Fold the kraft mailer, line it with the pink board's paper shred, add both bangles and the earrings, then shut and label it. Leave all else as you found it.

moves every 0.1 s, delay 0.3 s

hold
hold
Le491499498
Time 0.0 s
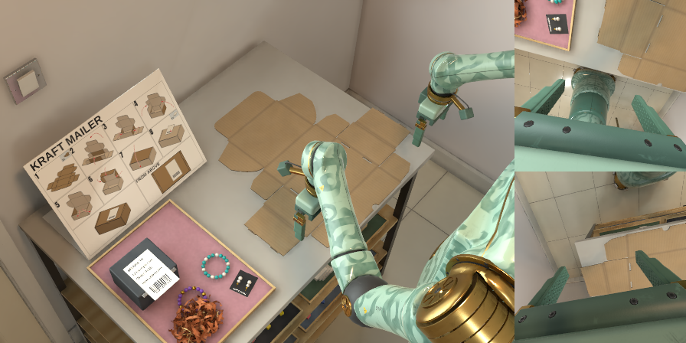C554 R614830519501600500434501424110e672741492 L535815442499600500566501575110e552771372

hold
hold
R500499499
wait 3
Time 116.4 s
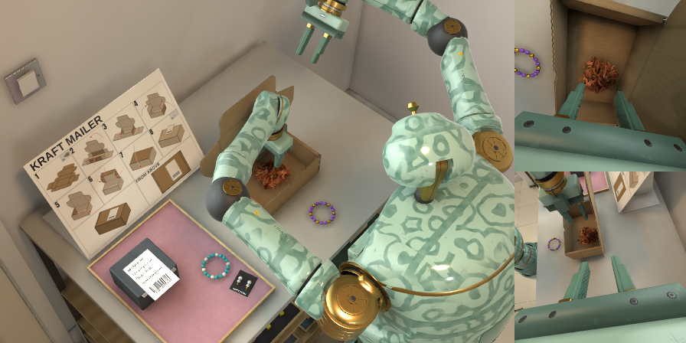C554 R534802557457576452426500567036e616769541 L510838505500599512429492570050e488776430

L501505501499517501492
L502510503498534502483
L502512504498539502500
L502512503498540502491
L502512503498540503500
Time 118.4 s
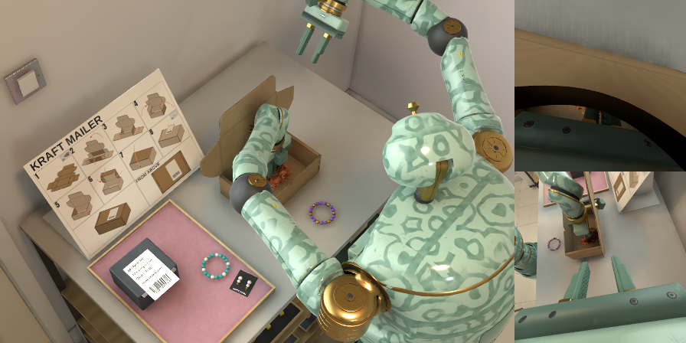C554 R534802557457576452426500567036e616769541 L511864510501600500567500574006e499789441

L499500495500500500540
L498500494500500500540
L499500493500500500536
L499500493
L499499495
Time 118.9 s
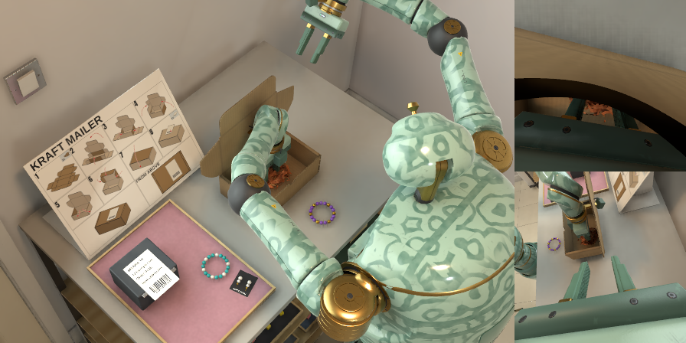C554 R534802557457576452426500567036e616769541 L510864508501600500567500574047e497789440

L499494497
L500485498500500501505
L501469499
L501453499500500500505
L501447498
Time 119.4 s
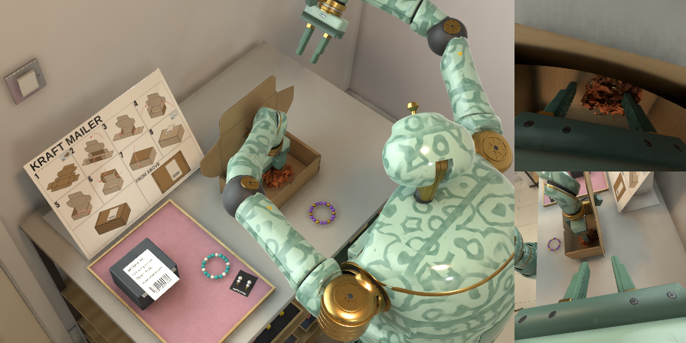C554 R534802557457576452426500567036e616769541 L510861506500600500567500574079e495786438

L502450498
L501470499
L501490499
L500499499
hold
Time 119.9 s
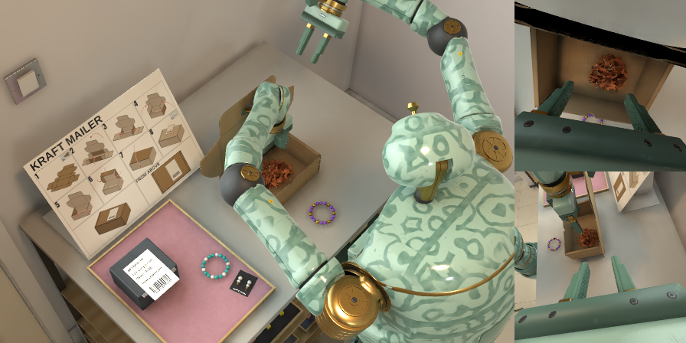C554 R534802557457576452426500567036e616769541 L510838506500600501567499574084e495772436

L503500498500500500503
L517500487
L531500476500500500503
L538500471
L540500470e494499494
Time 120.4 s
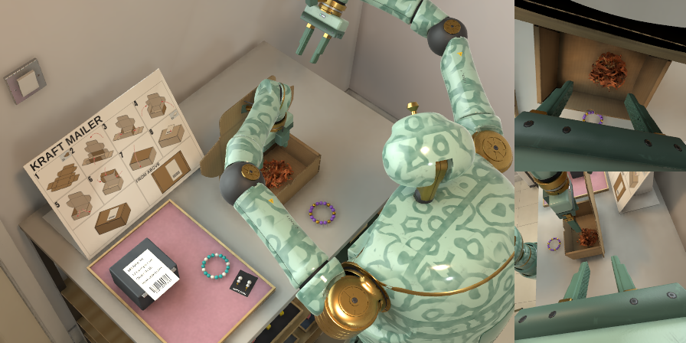C554 R534802557457576452426500567036e616769541 L513838504500600500567500574087e494771435

L540500470e497500497
L540500470499500500504
L540501469
L537501472
L523500483
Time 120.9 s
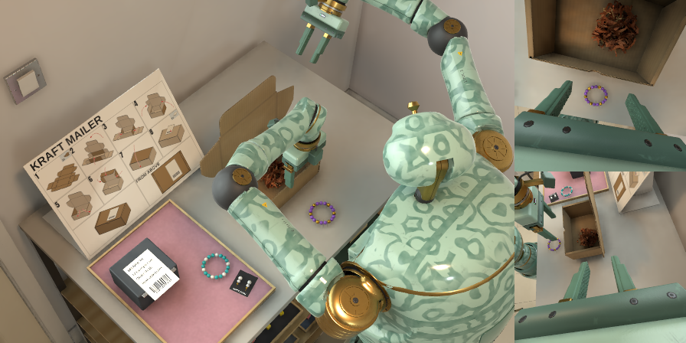C554 R534802557457576452426500567036e616769541 L535838488500600500567500574092e492768432

L509499493
hold
L500500500
L500503500
L501517499
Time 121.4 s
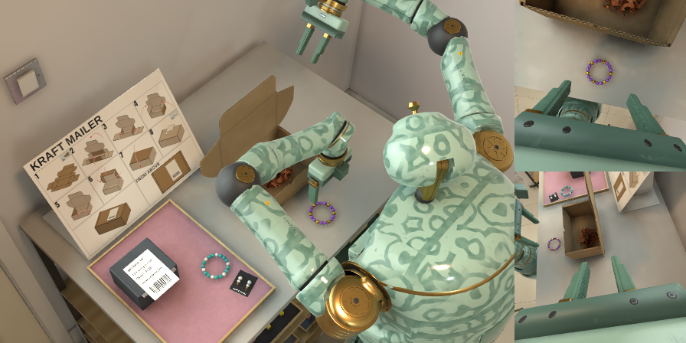C554 R534802557457576452426500567036e616769541 L545839480500600500567500574092e493768433

L501533498
L501540498
L501539498
L501536498
L501533498
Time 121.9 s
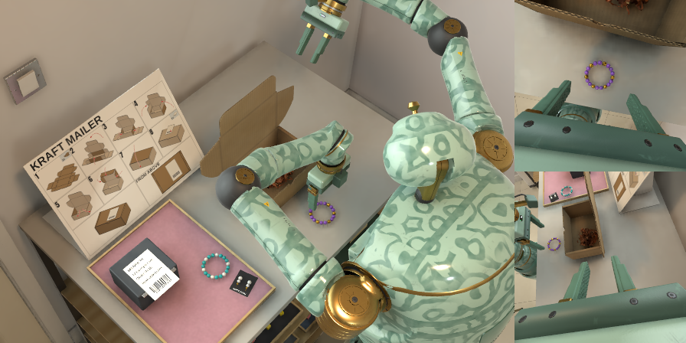C554 R534802557457576452426500567036e616769541 L545851480500600499567501574092e493775435

L501527499
L500519499
L500509499
L500503499
hold
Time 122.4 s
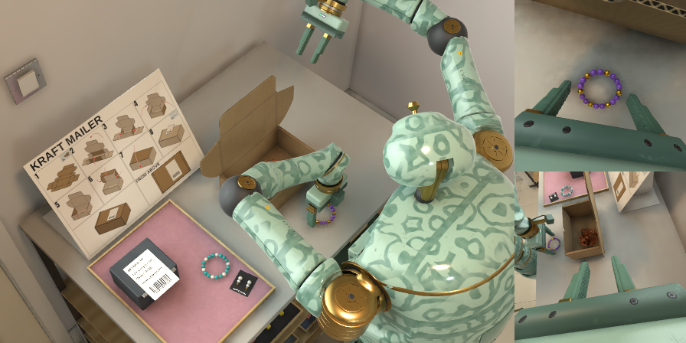C554 R534802557457576452426500567036e616769541 L545867479500600499567501574092e494784437

hold
L500502499
L500501499500500500472
L500500499
hold
hold
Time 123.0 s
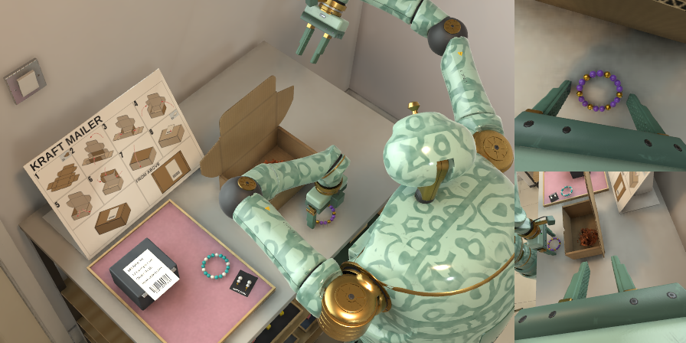C554 R534802557457576452426500567036e616769541 L545867479500600500567500574088e494785437

L500499499
L500493499500500500494
L500484499
L500473499
L500464500
L500461500
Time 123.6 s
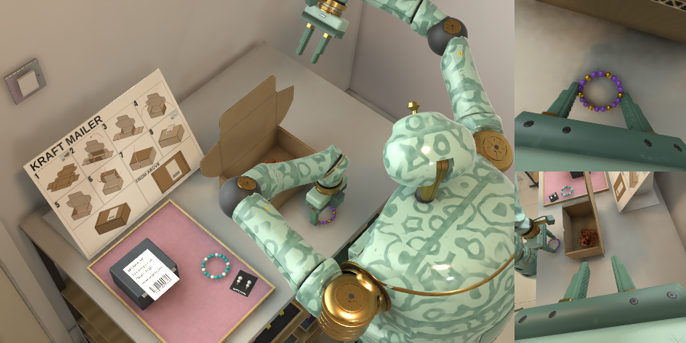C554 R534802557457576452426500567036e616769541 L545865479500600500567500574068e493783436

L500460500
L500460500
L501464499
L501477499
hold
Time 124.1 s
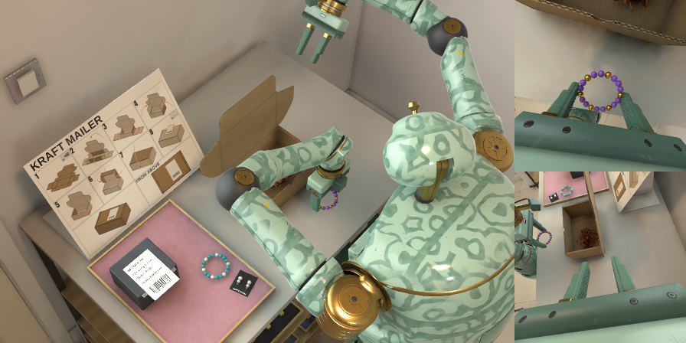C554 R534802557457576452426500567036e616769541 L545845479500600501567500574068e493770433

hold
hold
L486500515500493500500e499505501
L473500531500486500500e500508503
L468500537500484500500
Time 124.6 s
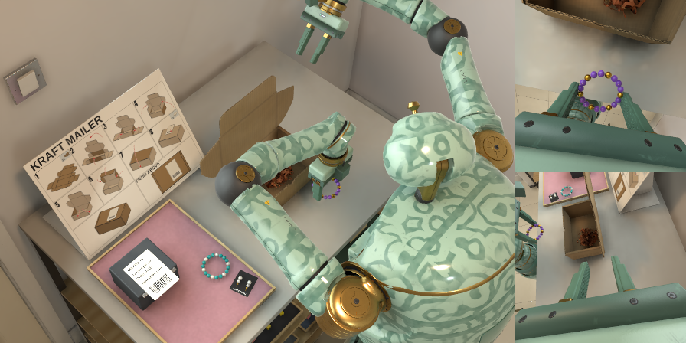C554 R534802557457576452426500567036e616769541 L545838479500600500567500574068e493766432

L468500537500484500500
L469500537501484500500
L468500537501484501500
L468499537501484501500
L470502535501484501500
